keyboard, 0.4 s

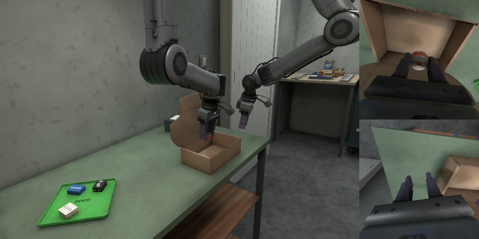R 279 380 986, -13 98 13, -44 6 -90, 34. L 93 371 865, -11 99 10, -68 0 -73, 44. Base. Camera 483, -2 32 95, 100 6 0

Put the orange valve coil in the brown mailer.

L> d25 f55 w45 x3
